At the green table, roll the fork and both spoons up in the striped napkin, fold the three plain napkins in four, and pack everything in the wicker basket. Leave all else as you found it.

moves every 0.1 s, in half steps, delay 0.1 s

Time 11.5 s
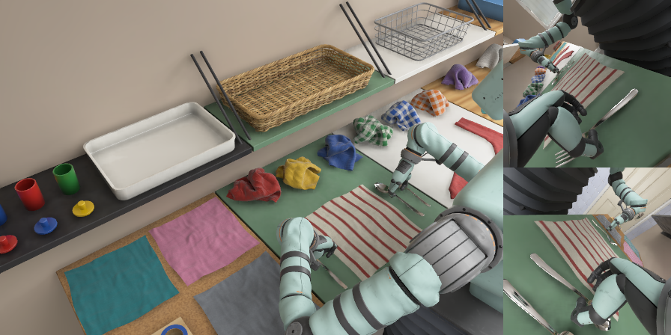C542 R606757502500600500423500436018t514518590i514560591m505537562e675730473 L537757436500600500421500438018t514482591i514440591m505463563e518708352

R501516498 L503516499
R501508498 L501510498
R503504499 L501504498
Re493504496
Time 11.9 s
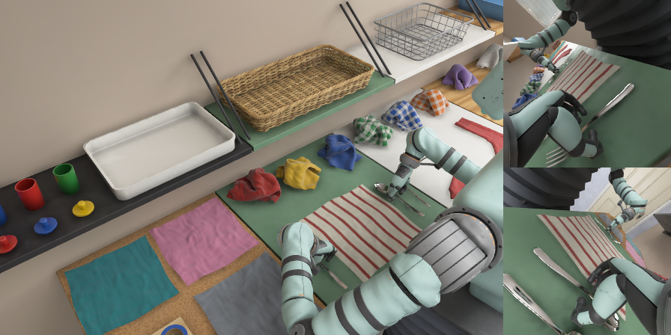C542 R606761502500600500423500436018t514518590i514560591m505537562e674731471 L537761436500600500421500438018t514482591i514440591m505463563e520710352

hold
hold
hold
hold
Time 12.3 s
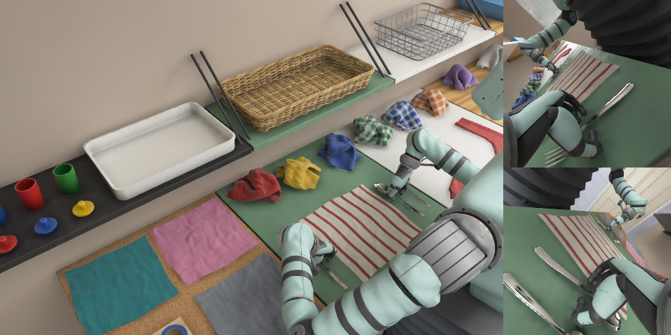C542 R606761502500600500423500436018t514518590i514560591m505537562e673731470 L537762436500600500421500438018t514482591i514440591m505463563e519711352

L501498498
R501498498
R501500498 L501500498
L501502498
R500500500
R500500500 L501500498
R501500498 L501500498
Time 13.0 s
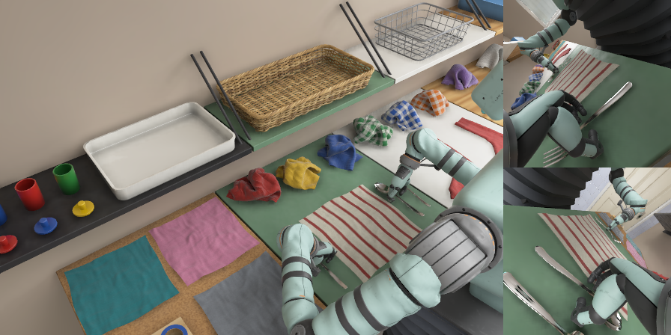C542 R606762502500600500423500436018t514518590i514560591m505537562e673731470 L537762436500600500421500438018t514482591i514440591m505463563e520711352

L503500499
R501500498 L502500501
L500500500
L501500498
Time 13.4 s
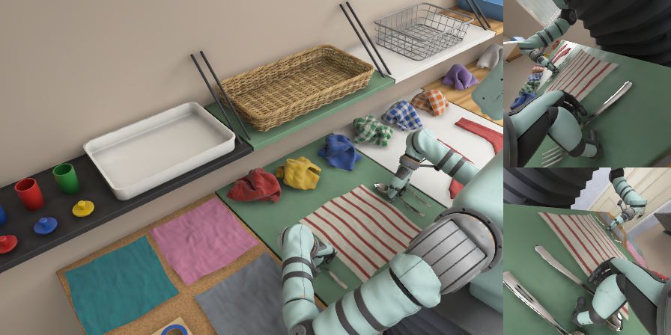C542 R606763502500600500423500436018t514518590i514560591m505537562e673731470 L537763436500600500421500438018t514482591i514440591m505463563e520711352

R503498499
hold
hold
R500498500
